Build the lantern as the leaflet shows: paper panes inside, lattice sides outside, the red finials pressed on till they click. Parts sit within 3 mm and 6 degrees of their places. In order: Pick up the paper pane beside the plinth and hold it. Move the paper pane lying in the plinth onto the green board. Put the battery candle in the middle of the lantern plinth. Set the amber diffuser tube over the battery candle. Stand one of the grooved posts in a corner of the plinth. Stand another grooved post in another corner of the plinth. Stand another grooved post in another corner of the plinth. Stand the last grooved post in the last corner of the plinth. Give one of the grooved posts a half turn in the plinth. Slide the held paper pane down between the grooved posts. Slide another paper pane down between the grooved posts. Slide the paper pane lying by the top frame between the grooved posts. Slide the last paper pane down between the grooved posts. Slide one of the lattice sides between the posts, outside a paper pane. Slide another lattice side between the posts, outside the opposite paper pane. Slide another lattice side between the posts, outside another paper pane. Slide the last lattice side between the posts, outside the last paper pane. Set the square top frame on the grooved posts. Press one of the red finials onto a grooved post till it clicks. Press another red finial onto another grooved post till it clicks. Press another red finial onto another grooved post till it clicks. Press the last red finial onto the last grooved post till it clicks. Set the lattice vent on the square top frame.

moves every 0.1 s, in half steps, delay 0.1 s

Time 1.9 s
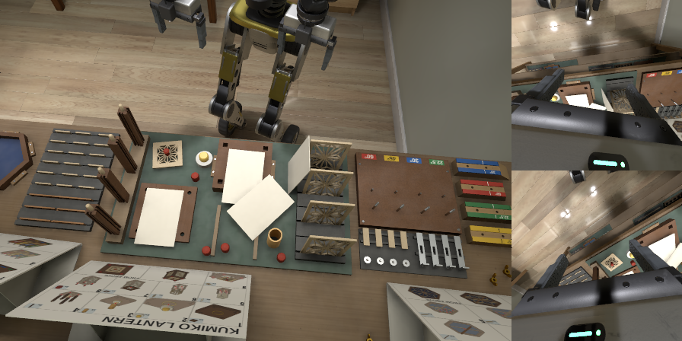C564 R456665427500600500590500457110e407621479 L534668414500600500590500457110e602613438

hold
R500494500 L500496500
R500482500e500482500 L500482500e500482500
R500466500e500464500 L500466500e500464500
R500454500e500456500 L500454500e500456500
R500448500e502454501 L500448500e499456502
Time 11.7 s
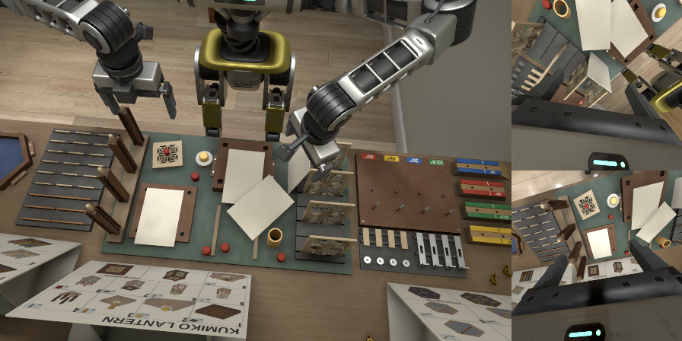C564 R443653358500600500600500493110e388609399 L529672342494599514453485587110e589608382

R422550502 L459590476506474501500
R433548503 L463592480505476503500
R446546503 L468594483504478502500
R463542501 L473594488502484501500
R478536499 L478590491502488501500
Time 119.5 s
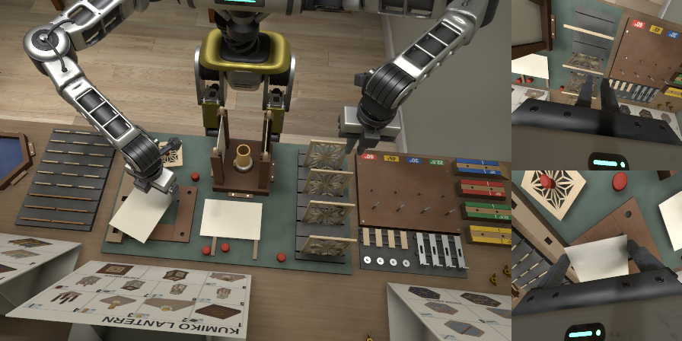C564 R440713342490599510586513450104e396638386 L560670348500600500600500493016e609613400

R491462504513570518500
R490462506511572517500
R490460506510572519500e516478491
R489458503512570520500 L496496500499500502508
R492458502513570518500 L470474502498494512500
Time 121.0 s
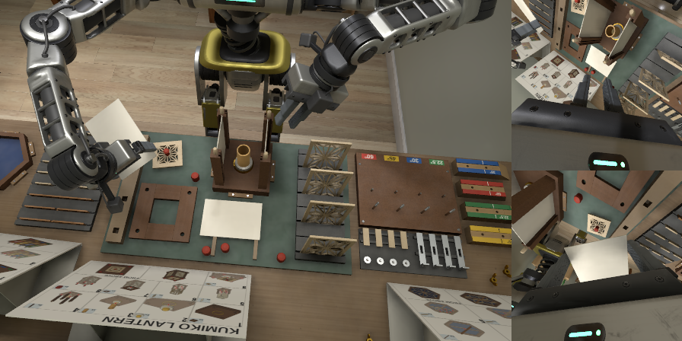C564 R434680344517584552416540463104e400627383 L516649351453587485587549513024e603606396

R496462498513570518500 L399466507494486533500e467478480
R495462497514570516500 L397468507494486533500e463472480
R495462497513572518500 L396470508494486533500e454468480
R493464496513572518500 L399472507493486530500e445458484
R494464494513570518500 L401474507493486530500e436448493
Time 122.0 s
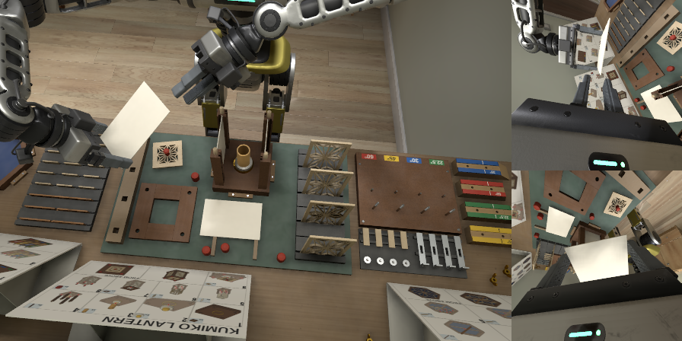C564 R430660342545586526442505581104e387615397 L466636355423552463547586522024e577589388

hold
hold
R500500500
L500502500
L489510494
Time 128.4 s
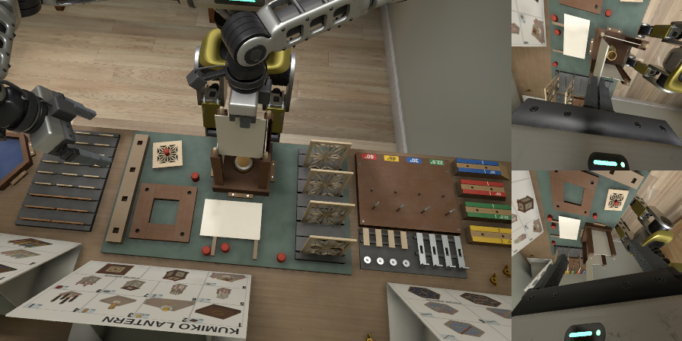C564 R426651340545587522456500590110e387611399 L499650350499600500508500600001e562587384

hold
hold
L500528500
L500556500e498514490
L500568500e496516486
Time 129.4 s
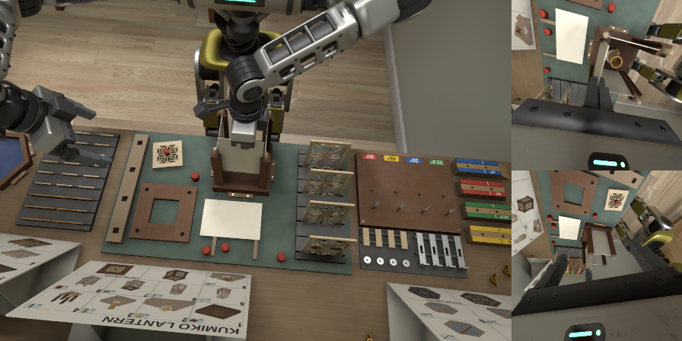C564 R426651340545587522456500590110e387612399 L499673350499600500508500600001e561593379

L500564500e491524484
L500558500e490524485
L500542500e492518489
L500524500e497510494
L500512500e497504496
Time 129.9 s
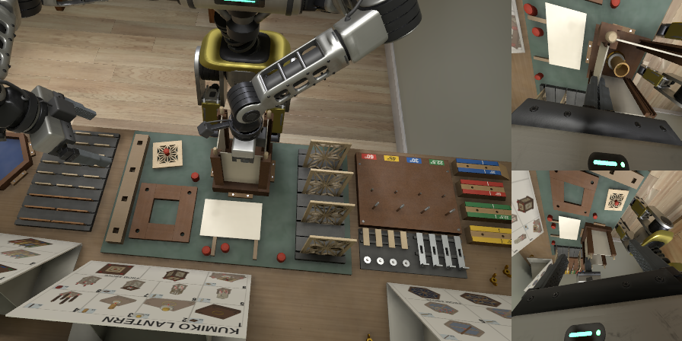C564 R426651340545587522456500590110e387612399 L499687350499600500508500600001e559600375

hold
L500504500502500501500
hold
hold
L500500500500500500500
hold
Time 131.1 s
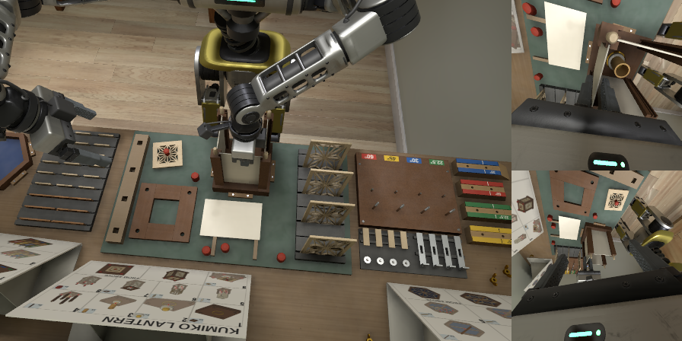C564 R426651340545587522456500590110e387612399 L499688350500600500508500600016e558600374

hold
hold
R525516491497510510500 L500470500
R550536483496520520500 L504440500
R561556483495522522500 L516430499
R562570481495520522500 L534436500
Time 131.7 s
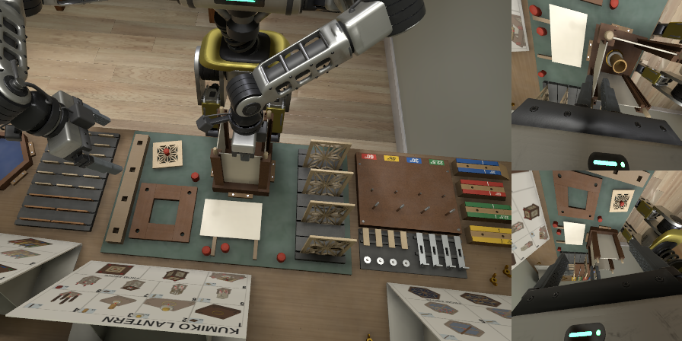C564 R433656338538591516465498594110e389611398 L499679350500600500508500600016e560597376

R560580480496520520500 L561448496
R561580483497520519500 L586460496e577486534
R559580483495518518500 L601472497e583492540
R557582483496516516500 L604478496e585504540
R556582484496516516500 L604486496e590528534
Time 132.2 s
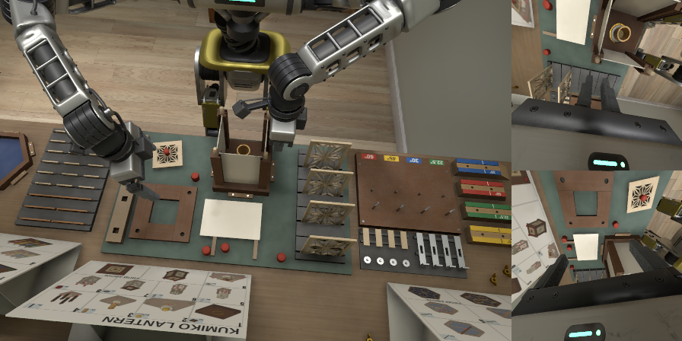C564 R450677333523597507483497598110e397611390 L520668350499600500508500600016e577593385

R556584484496516516500 L605490494
R556584484496516516500 L605494494e581542539
R551584484496516516500 L602498495e574546539
R549584485496516516500 L595506496
R548582487497514514500 L581512497
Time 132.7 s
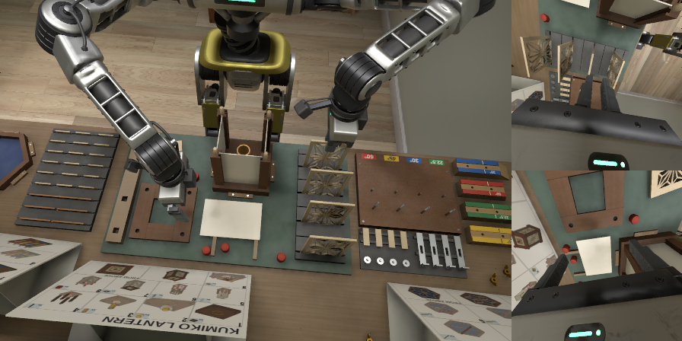C564 R464701329508600502498498600110e414617379 L548666348499600500508500600016e600603395

R542576488498512512500 L558520497e536540521
R534568491497510510500 L538526497
R524556493497506505500 L521518500
R514544496e517540493 L504506500
R505524498
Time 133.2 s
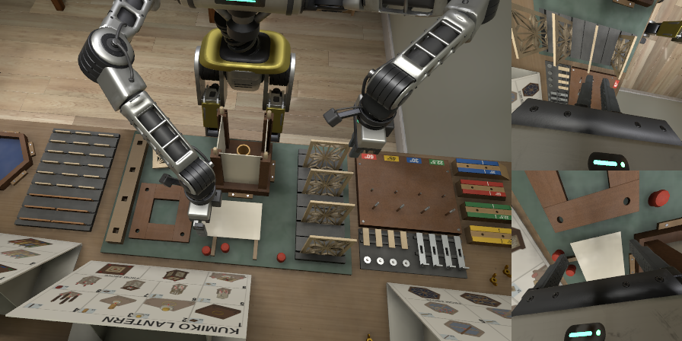C564 R474719326499600500508500600110e430628373 L560670348499600501508499600016e609611401

L498500499
hold
hold
R503514499
R505530498500498500500
R505534498
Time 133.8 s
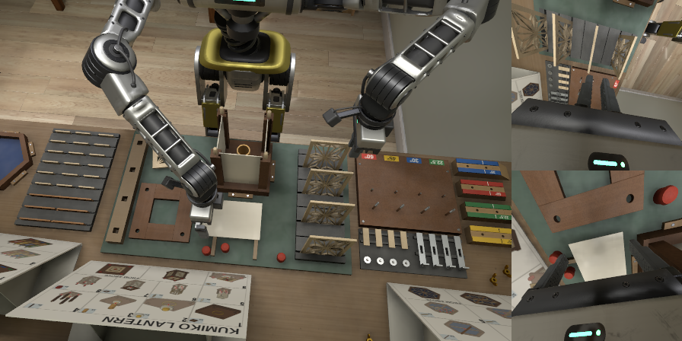C564 R474722326500600500508500600110e431633373 L560670348500600501508499600016e609611401

R500530500
R498518499
hold
hold
R500498500500500500482
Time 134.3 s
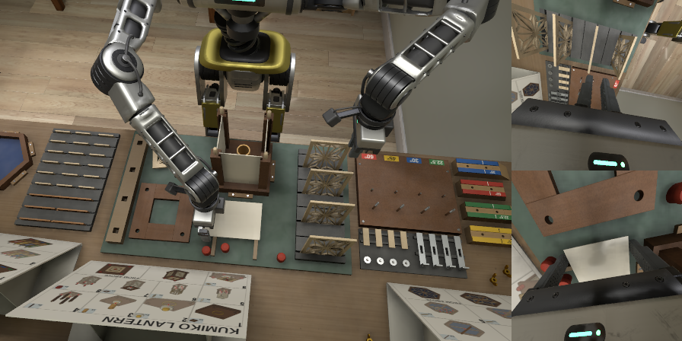C564 R475728326500600500507500600110e433637372 L560670348500600501508499600016e609611401

hold
R500500500
hold
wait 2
L475472500496512503508
R500496500 L446444499494526503500
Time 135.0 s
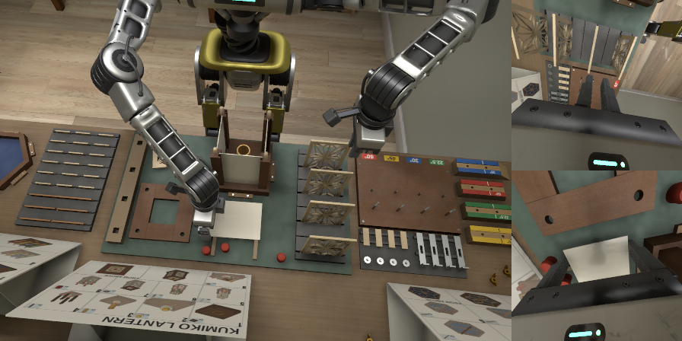C564 R475728326500600500507500600104e433637372 L560670348500600501508499600016e609611401

R499476502 L423436500493534505500
R500450500 L413444502493536505500
R499424502501498494500 L409448501493536505500
R496408503502496488500 L407452501493534505500e449462473
R492400507505492478500 L404454501493534505500
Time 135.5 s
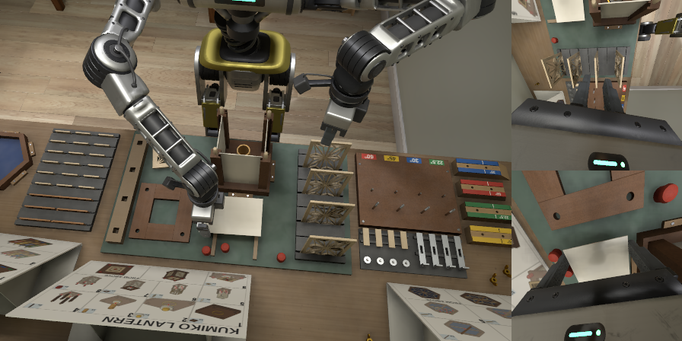C564 R475718326501600500506500600104e430630373 L540655348495600495537507593024e600603394

R492398511509488466500 L402454502492534507500
R486398518510484451500 L402458502492534507500
R479402523512480439500 L402460500493534505500
R474412527515478433500 L400460501493534505500e433476476
R472426531515476429500 L400462501492534507500e432478480
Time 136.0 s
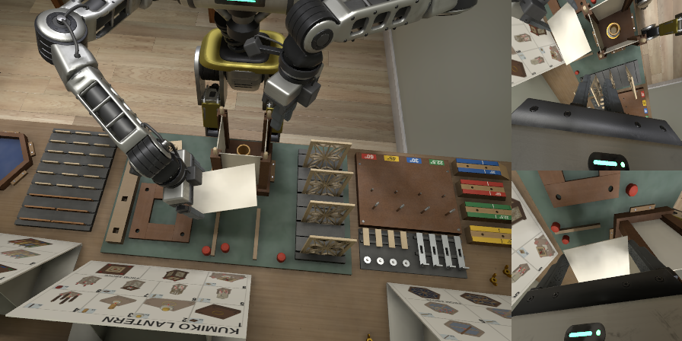C564 R472691330537592509492493599104e408624380 L513643348487599490564515576024e584596387

R475440534515476429500 L402464502492534507500e430484479
R476450537515476429500 L402470502493534505500e427492480
R483464541513474428500 L410478502493532505500e432496482
R492478545514476431500 L422486502494528506500e444500486
R510494541510484451500 L441498500495518504500
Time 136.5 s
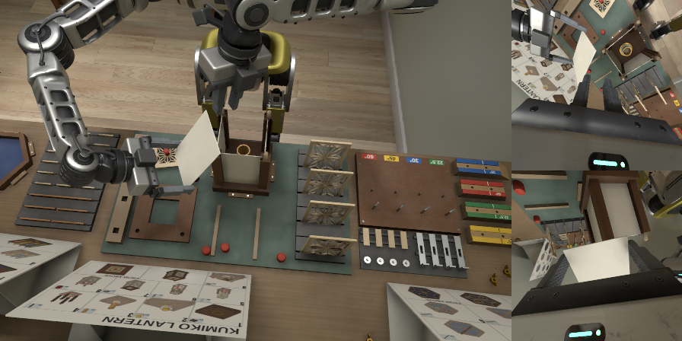C564 R465675340580549533465495593104e393639388 L487634349479597489583523551024e564592381

R523508533507492474500 L457508500496510503500
R519508519503496490500 L478508499
hold
hold
R500502500
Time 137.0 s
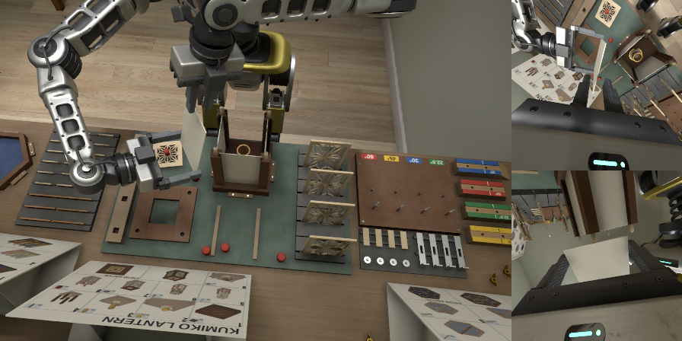C564 R468674347587527542456500590104e393647389 L477635349476597489587526542024e557592379

hold
hold
L498516499
L495532497498500499500
L493536496
L493532496498500499500
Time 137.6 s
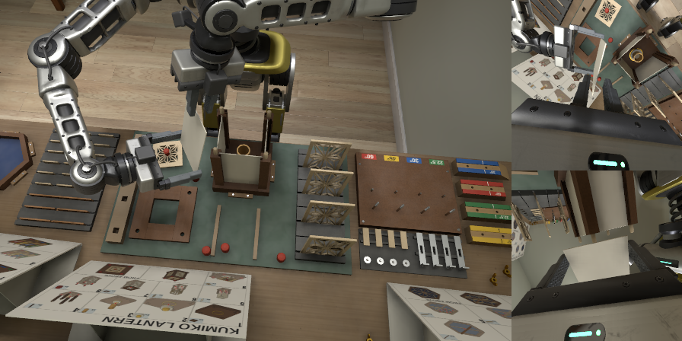C564 R468675347587527542456500590104e393647389 L476638348476596488587526542024e557593378

L493530496
L493528496
L496518498
hold
hold
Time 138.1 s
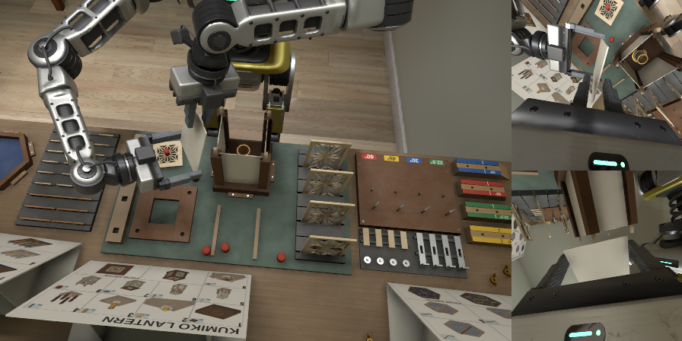C564 R468675347587527542456500590104e393647389 L475646347477597488587526542024e556596376

L500498500500500500476
hold
hold
L500500500
hold
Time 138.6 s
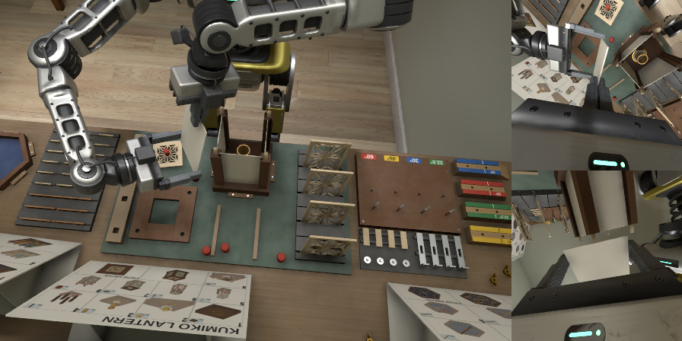C564 R468675347587527542457500590104e393647389 L475646347477596487587526542001e556596376

hold
R500500500500500500510
hold
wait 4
R474492489 L519476519505478496500
R450484478498500504500 L539454541510454494500
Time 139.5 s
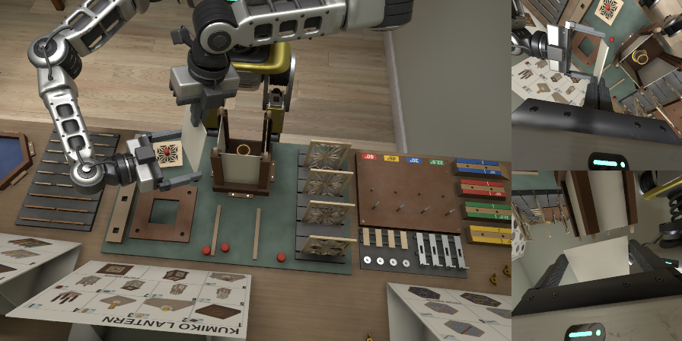C564 R468675347587527542457500590110e393647389 L475646347477597488587526542001e556596376

R447470488491500518500 L551452558513440493500e527448544
R454464505483500536500 L557466568516434491500e528450546
R449468520476500550500 L561476573516432491500e530456545
R439478526473500560500 L560486575516430491500e533464545
R433486528471500564500 L556496573516432491500e530472541
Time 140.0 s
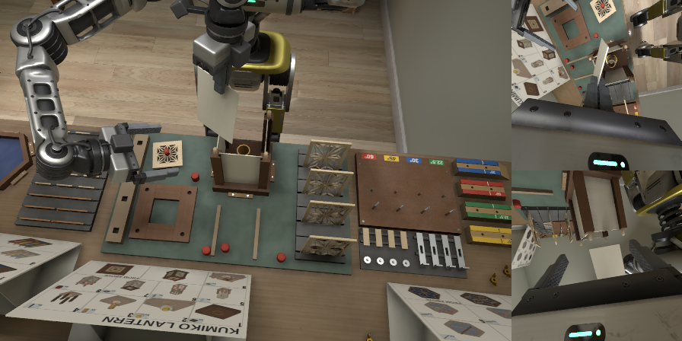C564 R455668346577551537457500590110e387636393 L488636363490599491554513583001e563584387

R429492528471500564500 L551506566516440491500e529478536
R426496529469498563500 L538518552513456493500
R426498529469498563500 L526526536507472495500
R425504526471500564500 L513526518504486497500
R430512526474500558500 L504522505
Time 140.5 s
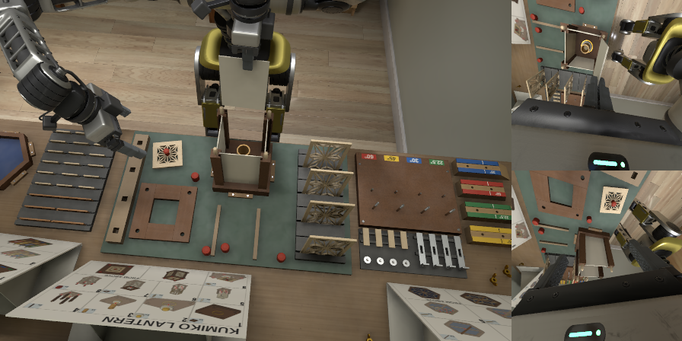C564 R435665354533593515457500590110e378621406 L500639379499600500509501600001e570579395

R447522519480500542500 L500514500
R466526514490500524500
R483518507496498512500
hold
hold
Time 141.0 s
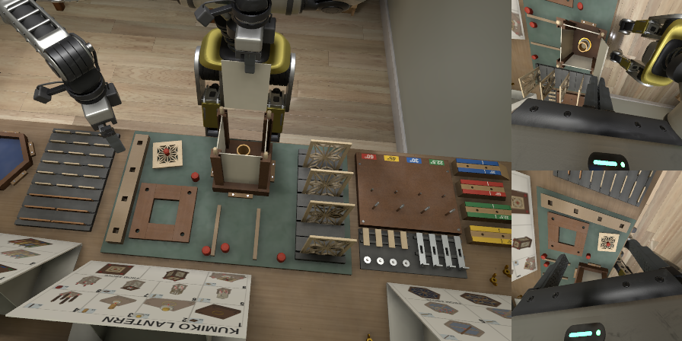C564 R423670358500600500457500590110e375619412 L500642379500600500507500600001e571579395

hold
L499510497500498500500
L500520496500496500500
L501520498
L499516502500502500500
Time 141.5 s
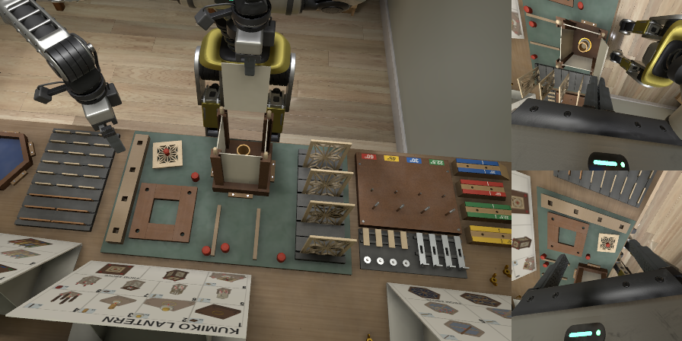C564 R423670358500600500456500590110e375619412 L500644379500600500506500600001e571580394

hold
hold
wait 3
L500502500
L500506500
L500510500
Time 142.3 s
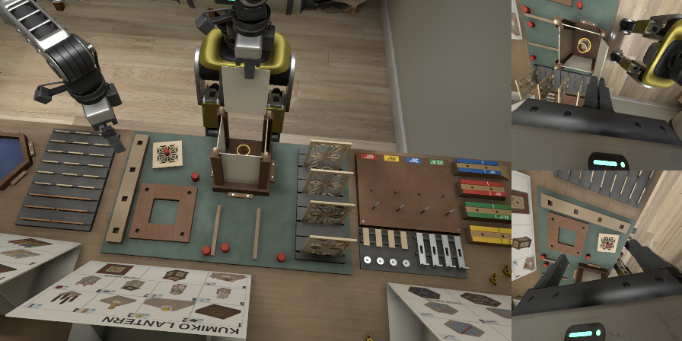C564 R423670358500600500456500590110e375619412 L500646379500600500507500600001e570580394

L500510500
L500510500
L500510500
L500510500
L500510500
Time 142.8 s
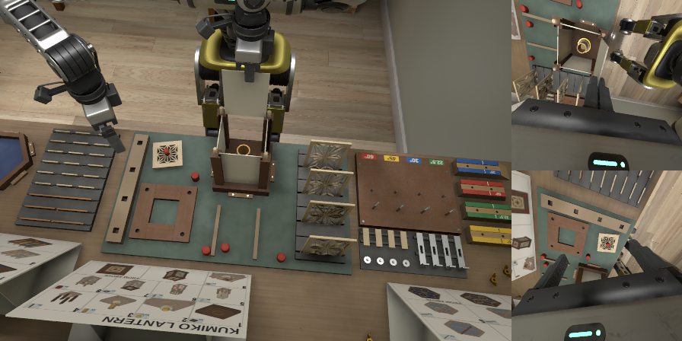C564 R423670358500600500456500590110e375619412 L500649379500600500507500600001e570581393

hold
L500502500
hold
hold
L500528500e495502497
L500556500
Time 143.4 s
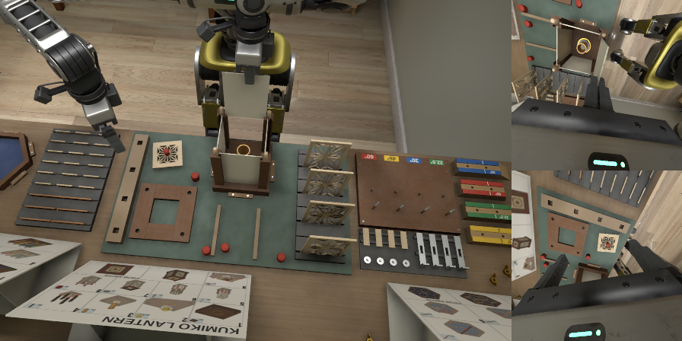C564 R423670358500600500456500590110e375619412 L500650379500600500507500600001e570582392

L500568500
L500566500
L500566500
L500566500
L500566500e478512482
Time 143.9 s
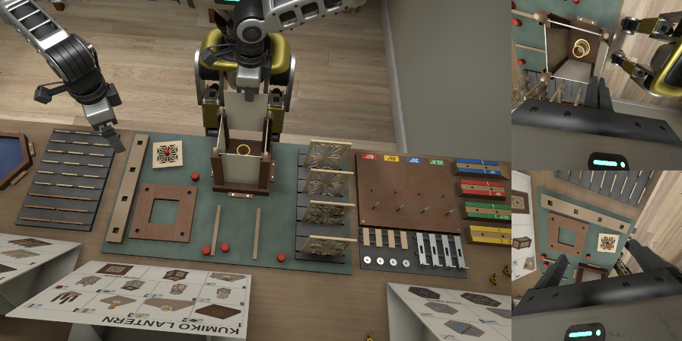C564 R423670358500600500456500590110e375620412 L500667379500600500507500600001e567585387

L500566500
L500562500
L502558501
L502542501
L500526500
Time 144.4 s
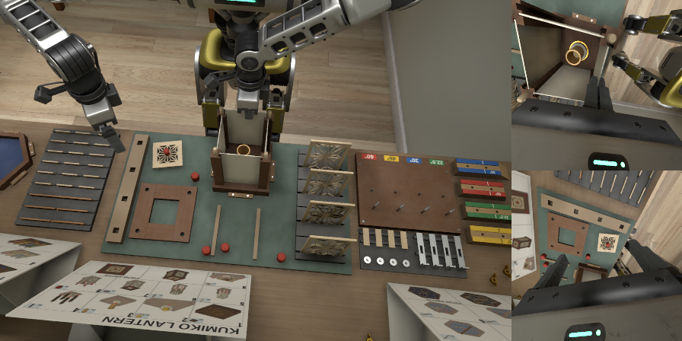C564 R423670358500600500456500590110e375619412 L500685379500600501507499600001e561590381

hold
L500502500
hold
L500502500
L500500500
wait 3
L500500500500500500515
hold
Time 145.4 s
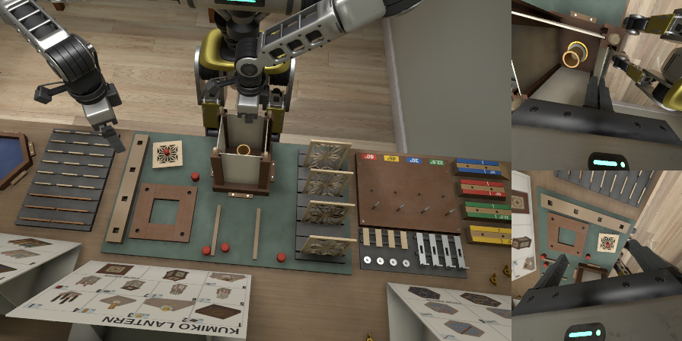C564 R423670358500600500456500590110e375619412 L500688379500600500507500600001e559591380

hold
hold
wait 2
L500470500
L503442499500500500508
L514434496
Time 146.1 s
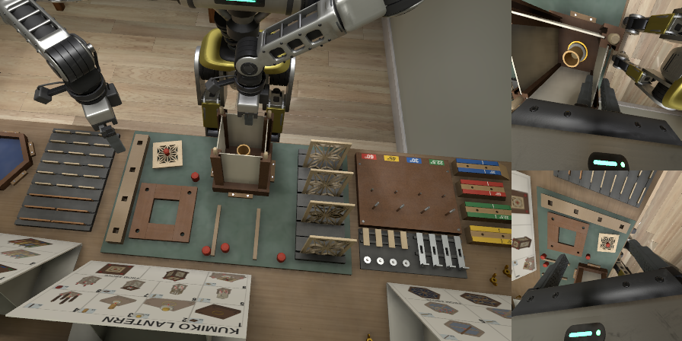C564 R423670358500600500456500590110e375619412 L500685379500600500507500600016e561590381

L530442491
L559460483
L586480478e589508533
L599496475e594518536
L598504473e590528536
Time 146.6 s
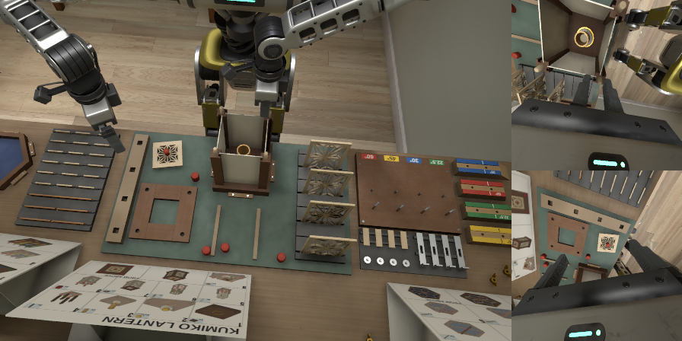C564 R423670358500600500456500590110e375620412 L513672376500600500507500600024e578589389

L598510473e591546533
L598514473e595572530
L597520475e588584531
L595524474e575582538
L585528477499502497500e556574534
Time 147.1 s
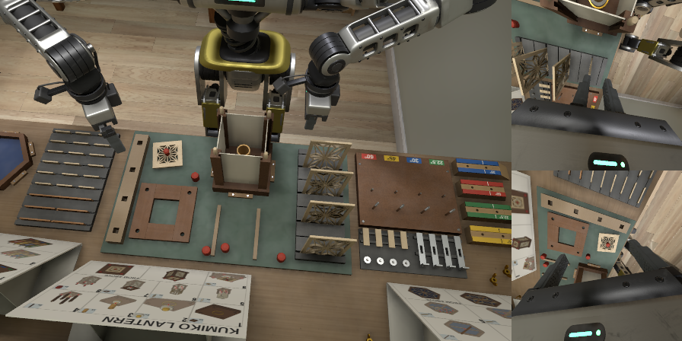C564 R423670358500600500456500590110e375619412 L539675369499600501507499600024e603604398

L571532481e542560531
L551534484e525544520
L532532490
L514520494
hold
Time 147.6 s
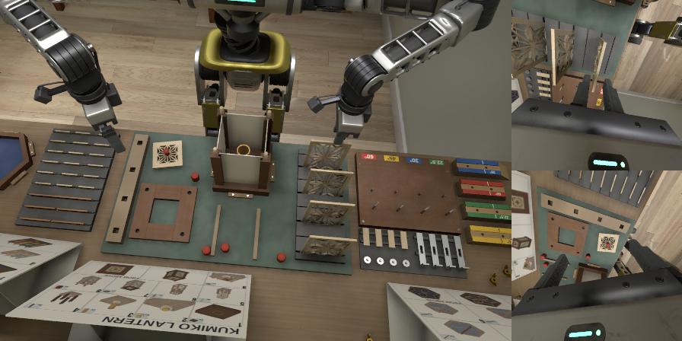C564 R423670358500600500456500590110e375619412 L556684365500600501508499600024e614619406

L500500500
hold
L500502500
L501514503
L500528504501498498500
L500532504e503518495
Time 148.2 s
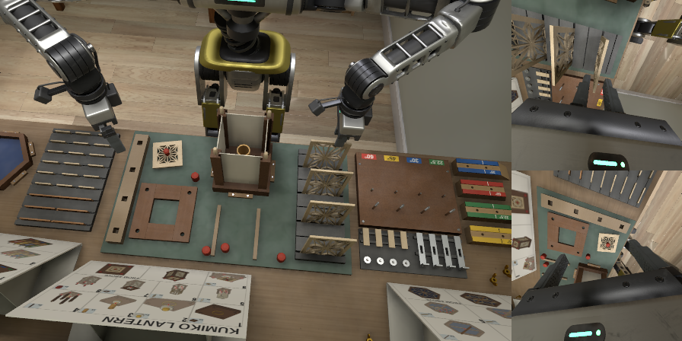C564 R423670358500600500456500590110e375619412 L557685365500600500508500600024e615619406

L499528502e503522495
L500518500
L500506500
hold
L500500500500500500476
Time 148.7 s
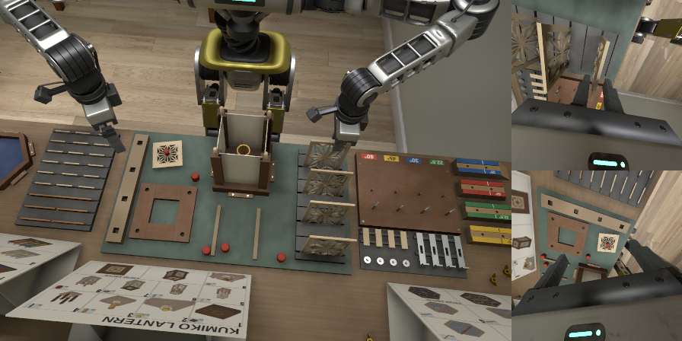C564 R423670358500600500456500590110e375619412 L557691365501600501507499600024e615623405

L500500500
hold
hold
hold
hold
L500474500
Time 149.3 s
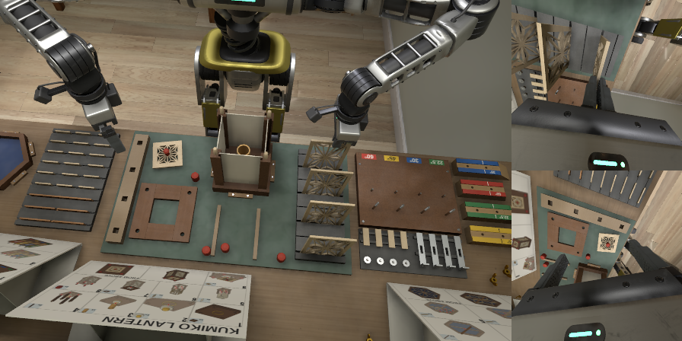C564 R423670358500600500456500590110e375619412 L557691365501600501507499600004e615623405

L498448499
L497432494
L493426487
L483414482e481460485
L470406480e471448478
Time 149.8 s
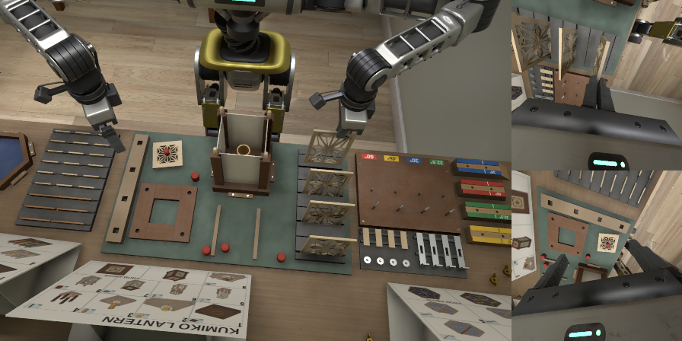C564 R423670358500600500456500590110e375619412 L555675363501600501507499600004e614619405

L457404482e462444473
L448406486
L438412492
L432418500
L424426507
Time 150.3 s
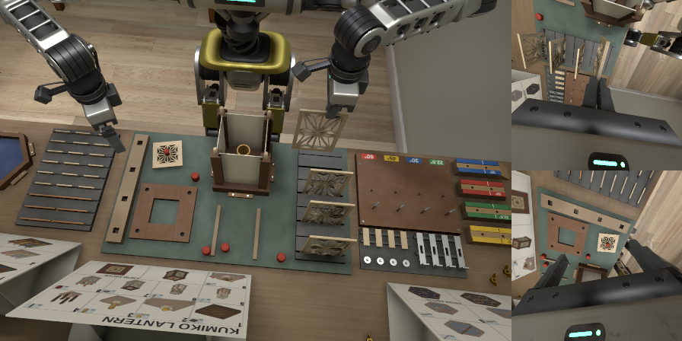C564 R423670358500600500456500590110e375619412 L542650360501600501507499600004e603605398

L418432513e438446481
L414440522e433446485
L410448529e432452487
R500500500 L408460537e433458490
L409472544501500503500e434464492
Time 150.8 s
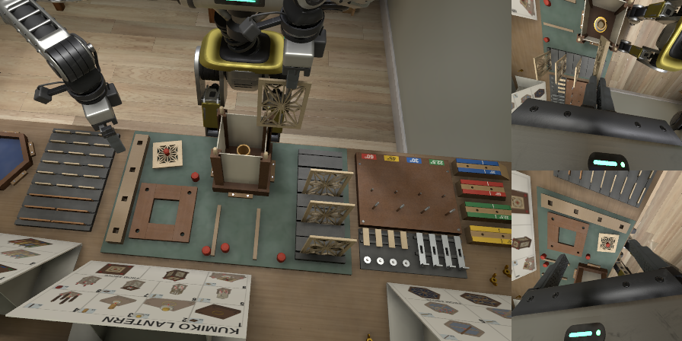C564 R423670358500600500456500590110e375619412 L519633365501600501507499600004e586590392

L420492553e446472496
L436510557
L462524550
L486530540
L499530524
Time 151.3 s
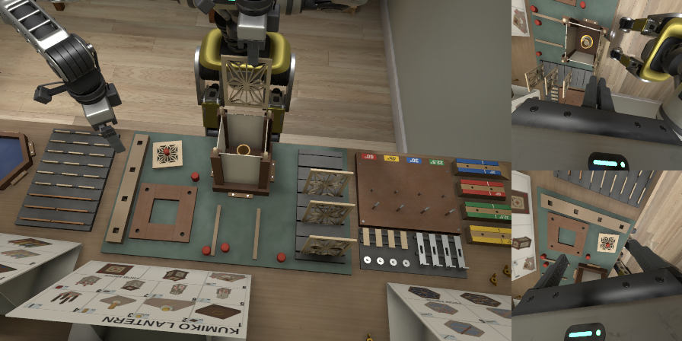C564 R423670358500600500456500590110e375619412 L502634379501600501507499600004e572583391

L501524512
hold
L500504500
hold
hold
hold
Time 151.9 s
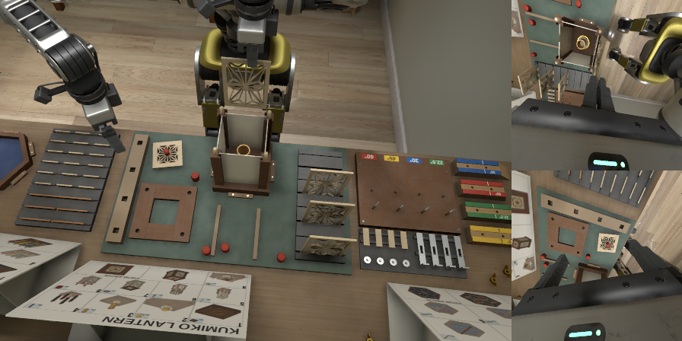C564 R423670358500600500456500590110e375619412 L502639381500600501507499600004e573584391

L502508496
L506516494
L502518496
L497516501
hold
L499502502
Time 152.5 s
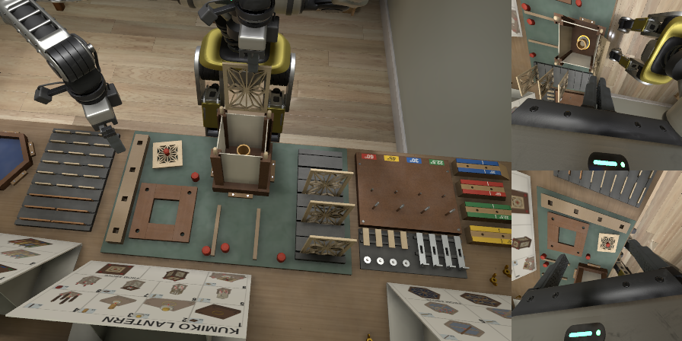C564 R423670358500600500456500590110e375619412 L502642381500600501507499600004e573585389

hold
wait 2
L501502503500502500500
L500502504
L500502500
L499504497500498500500
